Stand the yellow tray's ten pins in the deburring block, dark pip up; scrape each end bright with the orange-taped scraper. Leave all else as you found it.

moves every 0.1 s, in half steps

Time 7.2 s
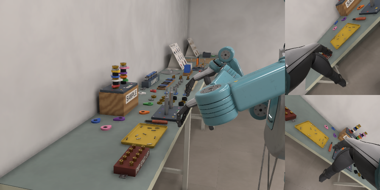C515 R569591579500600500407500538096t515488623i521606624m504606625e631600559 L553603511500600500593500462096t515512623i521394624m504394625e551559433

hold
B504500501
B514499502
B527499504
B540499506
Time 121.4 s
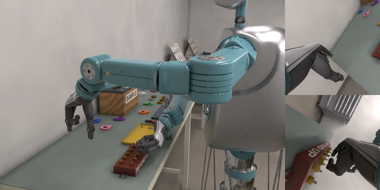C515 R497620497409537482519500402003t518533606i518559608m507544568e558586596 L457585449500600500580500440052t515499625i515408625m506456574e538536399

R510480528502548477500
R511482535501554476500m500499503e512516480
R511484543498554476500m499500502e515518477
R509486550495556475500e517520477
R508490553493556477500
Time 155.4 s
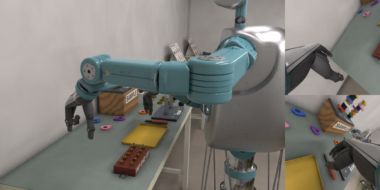C515 R510618602504600501474500597026t515526625i521568626m504568625e580602586 L457585449500600500580500440052t515499625i515408625m506456574e538536399

R502520530497556518500e496498501
R501520526500552518500e495498497
R501520520503546516500e495498491
R500522513502534512500e498500494
R501522507501520507500
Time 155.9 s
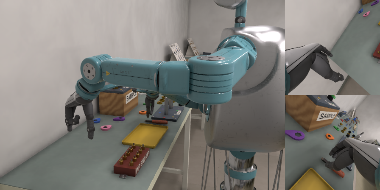C515 R509624609490599502518499598026t515526625i521568626m504568625e579601585 L457585449500600500580500440052t515499625i515408625m506456574e538536399

R501516504500510503500
Re500500506
hold
hold
hold
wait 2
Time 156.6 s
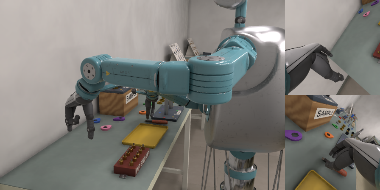C515 R509626609488599503522500598026t515526625i521568626m504568625e579602586 L457585449500600500580500440052t515499625i515408625m506456574e538536399

R498500501
hold
hold
R498512501501496502500
R498526501501492502500
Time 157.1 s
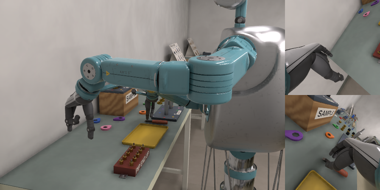C515 R509627609488599503520499598026t515526625i521568626m504568625e579602586 L457585449500600500580500440052t515499625i515408625m506456574e538536399

R500530503500492500500
R500524503
R500516500500500500500
R500512500
hold
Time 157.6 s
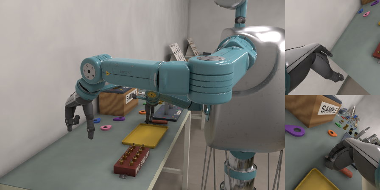C515 R509632610488599503518499598026t515526625i521568626m504567625e581603586 L457585449500600500580500440052t515499625i515408625m506456574e538536399

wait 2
Rt500507500i500493500m500495500
hold
Rt500507499i500493499m500495500
Rt500506499i500493499m500495500
Rt500505500i500494500m500495500
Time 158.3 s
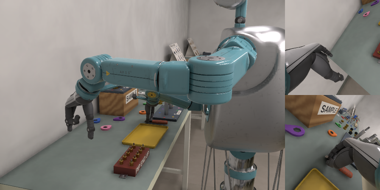C515 R509632610488599503518499598011t516534624i521559625m504562625e581603586 L457585449500600500580500440052t515499625i515408625m506456574e538536399

Rm500495500
Rt500498500i500501500m500495500
Rm500495500
Rt500501499i500499499m501500500
Rt501517495i499489496m500498498
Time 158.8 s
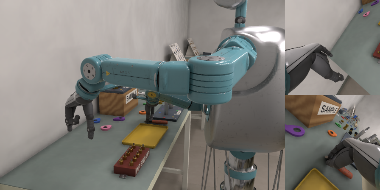C515 R509632610488599503518499598009t515533625i521558626m504556625e581603586 L457585449500600500580500440052t515499625i515408625m506456574e538536399

Rt503529489i499481493m500494497
Rt504536483i498476489m500490494
Rt504533484m501489495
hold
hold
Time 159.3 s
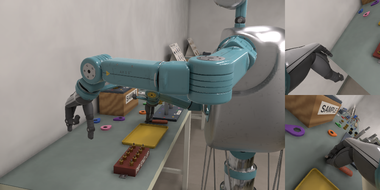C515 R509632610488599503518500598004t515537624i523555625m504556625e581603586 L457585449500600500580500440052t515499625i515408625m506456574e538536399

Rm500489494
hold
R500496497499496498500
R499484493499490496500
R497476487501478492500
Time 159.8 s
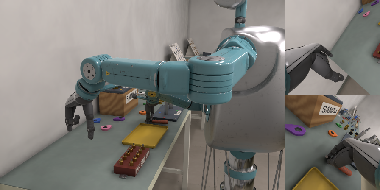C515 R509631609489599502515500599004t515537624i523555625m503556625e581603586 L457585449500600500580500440052t515499625i515408625m506456574e538536399

R494472481501464486500
R494474471500454482500
R490472461502448477500
R490474451503444476500e485490516
R489476444506444476500e483490514
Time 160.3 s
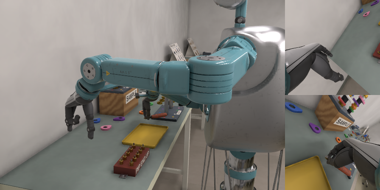C515 R508624600506600503473499596004t515537624i523555625m503556625e579601590 L457585449500600500580500440052t515499625i515408625m506456574e538536399

R488478437510444478500
R487478429512444480500
R485478424513444481500
R485480418514444483500t505534483
R484482414517444483500
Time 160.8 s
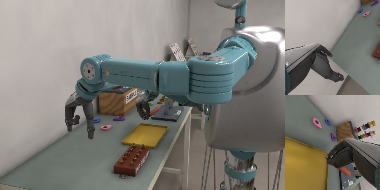C515 R505618582518596521429498570004t515537624i523555625m503556625e573598588 L457585449500600500580500440052t515499625i515408625m506456574e538536399

R483482409520444486500e467482483
R482484405519444489500e456472495
R483486402521444490500e446462501
R484486401520444493500e439454499
R483488399522444495500e438446492
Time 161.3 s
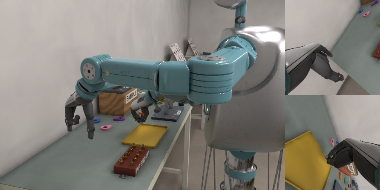C515 R500614558509588547403497524004t515537624i523555625m503556625e561590586 L457585449500600500580500440052t515499625i515408625m506456574e538536399

R483490399521444498500t506534483i496477488e439440484
R483490396523444499500e442440475
R484492398521444500500e459452464
R483494399521444503500
R484494401519442507500
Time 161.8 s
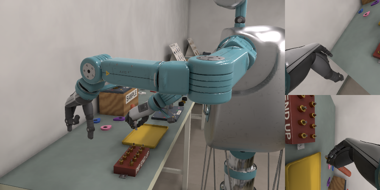C515 R494611532480575563404498473004t516537624i522555625m503556625e549577578 L457585449500600500580500440052t515499625i515408625m506456574e538536399

R485496402519442510500e500498460
R486498407519444513500e516516463
R487500411517444514500e519522470
R489502415516442515500e521522482
R490504420513442518500e525528489
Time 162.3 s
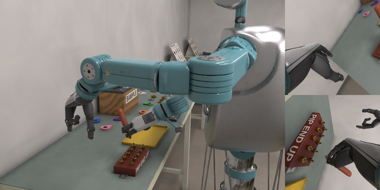C515 R489610507441559555431497428004t516537624i522555625m503556625e551580569 L457585449500600500580500440052t515499625i515408625m506456574e538536399

R490504427512442521500e526530499
R490506432511442522500e521526509
R491508442508442522500e517522517
R491510450505444522500e509514526
R494512458502448521500e506512526
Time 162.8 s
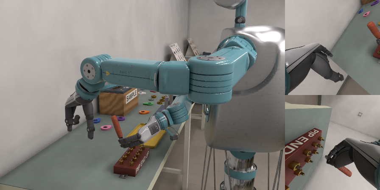C515 R486611488411540520476496403004t516537624i522555625m503556625e556585571 L457585449500600500580500440052t515499625i515408625m506456574e538536399

R494514468501454520500e505508525
R495514478499464514500
R497516487499476508500
R499514493498488504500
hold
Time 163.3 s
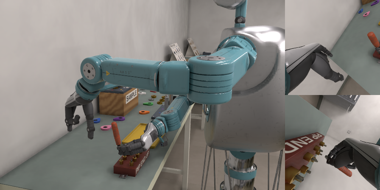C515 R485615482405529494505496400004t516537624i522555625m503556625e557587574 L457585449500600500580500440052t515499625i515408625m506456574e538536399

Ri497476487
hold
hold
hold
R500506500501498502500
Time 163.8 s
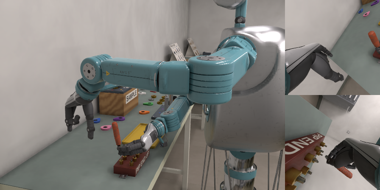C515 R485615482405530494505495400003t516537624i521555625m503555624e557587574 L457585449500600500580500440052t515499625i515408625m506456574e538536399

R499512498
R500516500
R500516500
R501512502
R501508504
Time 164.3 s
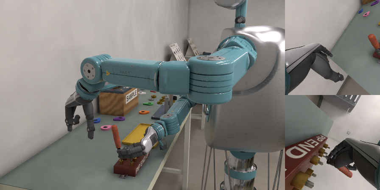C515 R485618481404528493506496400003t515537624i521555625m503555624e559588572 L457585449500600500580500440052t515499625i515408625m506456574e538536399

R501508510
R499506511
R500506506
R502506499
R502506493
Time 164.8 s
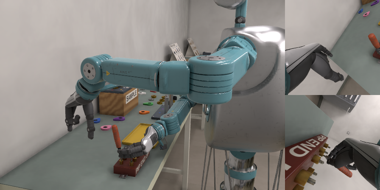C515 R485618482404528493506496400003t515537624i521555625m503556624e559588573 L457585449500600500580500440052t515499625i515408625m506456574e538536399

R502504493
R502494496
R504484499
R519484494
R538492489
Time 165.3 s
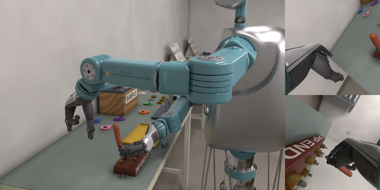C515 R487616481405529493506496400004t515536624i521555625m503556624e558588573 L457585449501600500580500440052t515499625i515408625m506456574e538536399

R542498488
R535498492e526520496
R517504496t505534483i499476488e525518495
R504508499e515512496
R500514500e507508496
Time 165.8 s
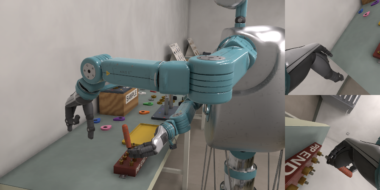C515 R494616479404529493506496400004t515537624i520555625m503556624e563592573 L457585449500600500580500440052t515499625i515408625m506456574e538536399

R500518500e507506496
R501512502
R502506506
R501506510
R499506511
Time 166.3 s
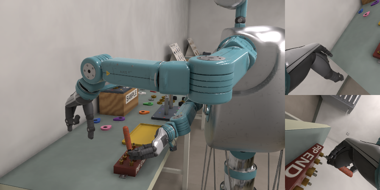C515 R494618479404528493506496400004t514537624i520555625m503556624e564593573 L457585449500600500580500440052t515499625i515408625m506456574e538536399

R500506506
R500506497
R501506492
R501504492
R502494496
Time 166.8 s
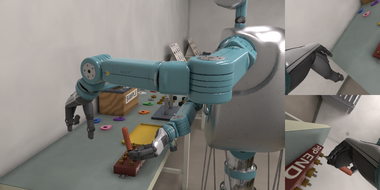C515 R494618479404529493506496400004t513537624i520555625m503556625e564593572 L457585449500600500580500440052t515499625i515408625m506456574e538536399

R502484499
R500484500
hold
hold
hold
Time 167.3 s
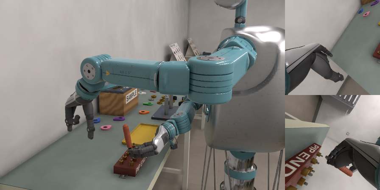C515 R494616478405529494506496400004t514537624i520555625m503556625e563592573 L457585449500600500580500440052t515499625i515408625m506456574e538536399

hold
hold
hold
hold
hold
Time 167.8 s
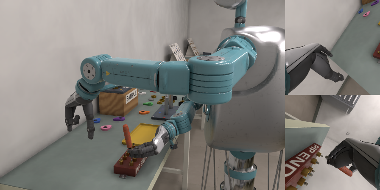C515 R494616478405529493506496400004t514537624i520555625m503556625e563592573 L457585449500600500580500440052t515499625i515408625m506456574e538536399

hold
R506498519
R510498539500502500500
R511500543
R507502533
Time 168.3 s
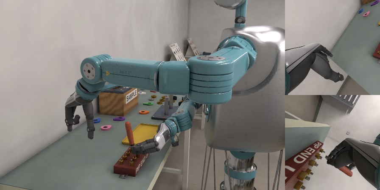C515 R496616485404529494505496400004t514537624i520555625m503556625e564593579 L457585449500600500580500440052t515499625i515408625m506456574e538536399

R504504517
R501508504
R500514500
R500518500
R501510502
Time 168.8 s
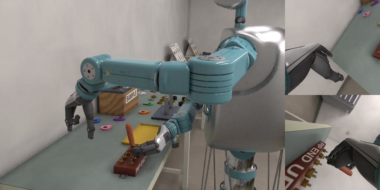C515 R497618487404528494505496400004t513537624i520555625m503556625e566594581 L457585449500600500580500440052t515499625i515408625m506456574e538536399

R500508506
R499506508t508533484m502489495
R499506511
R501508507
R502508499
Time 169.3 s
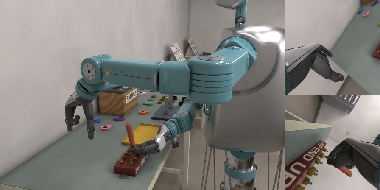C515 R497618488404528494505496400004t514537624i520555625m505556625e566595582 L457585449500600500580500440052t515499625i515408625m506456574e538536399

R502506493m500490496
R502504493
R502496496
R497486500
R477484507
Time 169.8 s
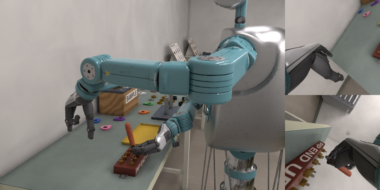C515 R496617487404529494505496400004t515537624i520555625m506556625e565594581 L457585449500600500580500440052t515499625i515408625m506456574e538536399

R456490513
R452496514
R462498511
R480504507
R494508502e497498500
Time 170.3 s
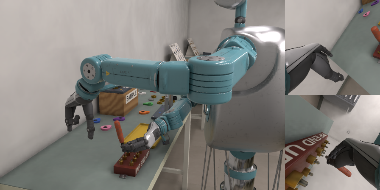C515 R487616489404529494505496400004t515537624i520555625m506556625e561591581 L457585449500600500580500440052t515499625i515408625m506456574e538536399

R500514500
R500516500
R500512503
R501508507
R501508510
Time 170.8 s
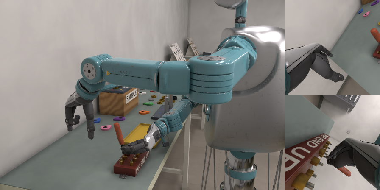C515 R487618490404528494505496400004t514537624i520555625m506556626e562592581 L457585449500600500580500440052t515499625i515408625m506456574e538536399

R502508512t508533484m499490494
R501508507
R502508499
R502508493
R504504492
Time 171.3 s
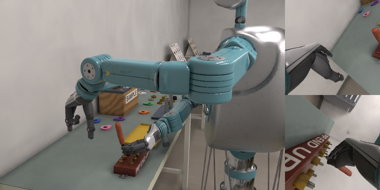C515 R488618490404528494505496400004t514537624i520555625m504556625e562592581 L457585449500600500580500440052t515499625i515408625m506456574e538536399

R503496495
R501486502
R504484520
R510490539
R509498542
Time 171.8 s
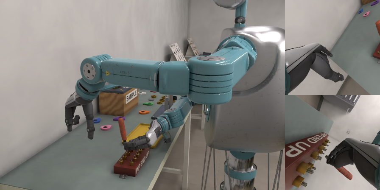C515 R489616494405529494505496400003t516536624i520555625m504555624e562591586 L457585449500600500580500440052t515499625i515408625m506456574e538536399

R507500533
R504504517i500475487m501493497
R501508504
R500514500
R500516500
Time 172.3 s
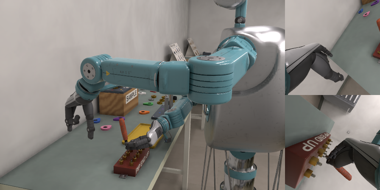C515 R490618497404529494505496400003t516536624i520555625m505555625e563592589 L457585449500600500580500440052t515499625i515408625m506456574e538536399

R500512503
R501510507
R499510511
R499510511
R501508504m500490495
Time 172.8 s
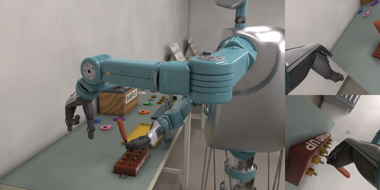C515 R490618499404528494505496400004t515537624i520555625m505556625e564593590 L457585449500600500580500440052t515499625i515408625m506456574e538536399

R502508499
R502508493
R504506492
R503496495
R502486499
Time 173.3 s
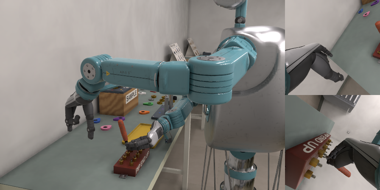C515 R490618497404529494505496400004t516536624i520555625m504555625e564593589 L457585449500600500580500440052t515499625i515408625m506456574e538536399

R500486500
hold
hold
Rt505533484i499475487m500492496
hold
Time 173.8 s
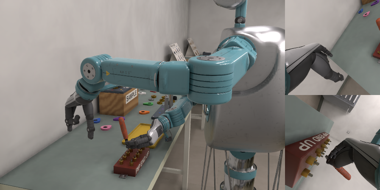C515 R490616497404529494505496400003t517536625i521555625m504555625e563592590 L457585449500600500580500440052t515499625i515408625m506456574e538536399

hold
hold
hold
R520498493e503500503
R539496490499498498500
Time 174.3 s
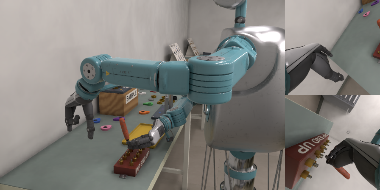C515 R493616496405529494505496400003t517536625i522555625m504555625e563592590 L457585449500600500580500440052t515499625i515408625m506456574e538536399

R541496489 L500500500
R530500493
R517504496t503533484m501493496
R507510499
R502516499
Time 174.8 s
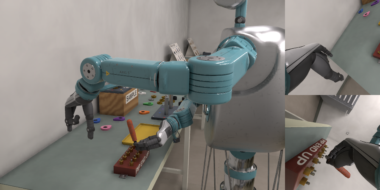C515 R499617495405530493506495400004t517536624i522555625m505555625e566594590 L457585449500600500580500440052t515499625i515408625m506456574e538536399

R500520500
hold
R500512506m500490495
R498510510
R500510513
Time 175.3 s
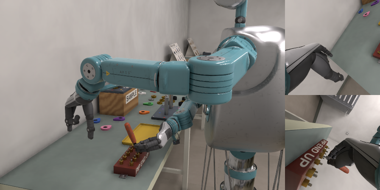C515 R499619496405529493506495400004t513537624i522554625m505557625e567595590 L457585449500600500580500440052t515499625i515408625m506456574e538536399

R501508507t508532485m500488494
R499504498
R499504493
R501500492
R499490496t509533484
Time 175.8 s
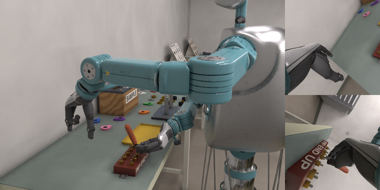C515 R500619495405530493505495400004t514536624i522554625m505557625e568595589 L457585449500600500580500440052t515499625i515408625m506456574e538536399

R498478501
R504480520
R508490538
R509496542
R506498535
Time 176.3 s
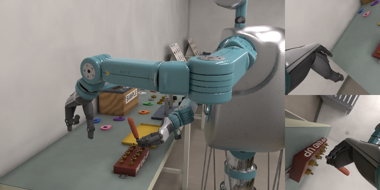C515 R501616502405530493506495400004t516536624i522554625m505556625e568594596 L457585449500600500580500440052t515499625i515408625m506456574e538536399

R503504519
R501508507
R501516502
R500520500
R500514500
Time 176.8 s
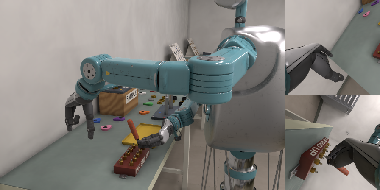C515 R501618503405529493506495400004t515536624i522554625m505556625e570595598 L457585449500600500580500440052t515499625i515408625m506456574e538536399

R501510504500502500500
R501510507
R501510510
R502510506
R502510499
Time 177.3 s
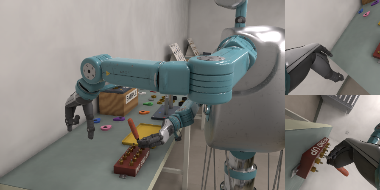C515 R501618504404528493505494400004t515536624i521554625m505556625e571595598 L457585449500600500580500440052t515499625i515408625m506456574e538536399

R503510495e493498495
R505508493t509533484m500490495e493496495
R503496495e492494499
R496482498e487492503
R475480508e480486507
